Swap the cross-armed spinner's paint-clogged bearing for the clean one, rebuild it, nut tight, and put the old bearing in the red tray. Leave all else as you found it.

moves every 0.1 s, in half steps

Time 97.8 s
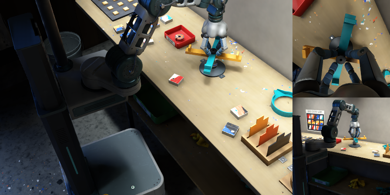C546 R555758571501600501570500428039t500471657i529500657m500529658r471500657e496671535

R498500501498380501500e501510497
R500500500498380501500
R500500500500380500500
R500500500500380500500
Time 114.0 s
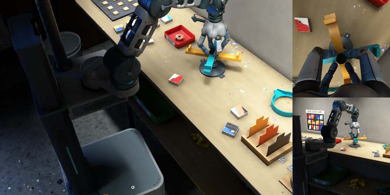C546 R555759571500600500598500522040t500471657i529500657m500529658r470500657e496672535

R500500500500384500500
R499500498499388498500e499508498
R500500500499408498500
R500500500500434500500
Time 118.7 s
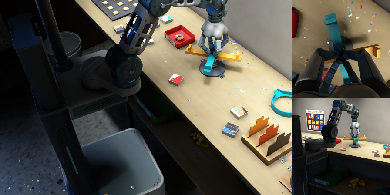C546 R555759571500600500522500403027t500477657i523500657m500523658r477500657e496671536

R500482500t500490500i510500500m500512500r490500500
R500462500t500476500i522500500m500523499r477500499
R500430500t500482500i519500500m500519499r481500500
R500406500500498500500t500489500
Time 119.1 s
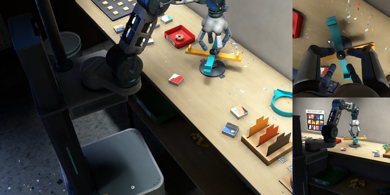C546 R555751571501600500521500402064t500457657i540500657m500541657r460500657e494669535

R497404499500484500500i505500500m500504500r496500500
R497418499500466500500
R500448500498436501500e500502500
R501476502498410501500e504508500
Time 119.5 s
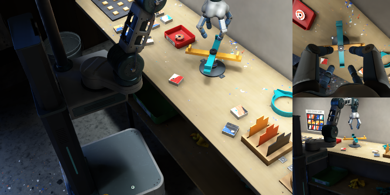C546 R555734570501600500545500411070t500456657i544500657m500545657r456500657e492666534

R500494500498398501500e506510499
R500500500500402500500
R500502500500424500500
R500500500500450500500
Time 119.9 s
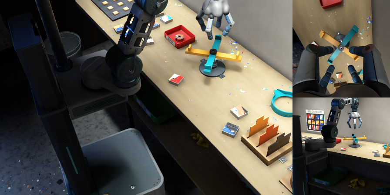C546 R555733570501600501591500459070t500456657i544500657m500545657r456500657e492668533

R500500500498476501500
hold
R500500500500500500500
hold
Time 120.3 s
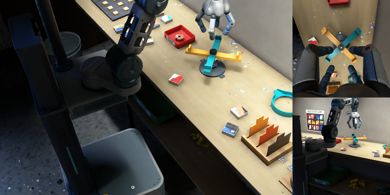C546 R555733571500600500595500469070t500456657i544500657m500545657r456500657e492668534

R500500500
hold
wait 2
R500502500
hold
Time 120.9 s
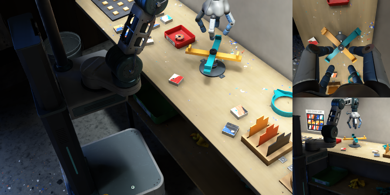C546 R555733571501600500595500469070t500456657i544500657m500545657r456500657e492668533

hold
hold
hold
hold
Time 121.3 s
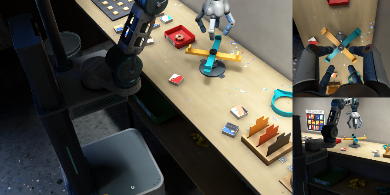C546 R555733571500600500595500469070t500456657i544500657m500545657r456500657e492668533

hold
hold
hold
hold
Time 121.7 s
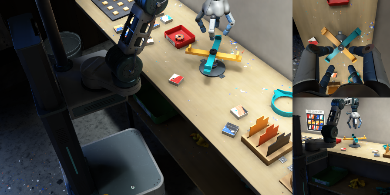C546 R555733571500600500595500469070t500456657i544500657m500545657r456500657e492668533

done
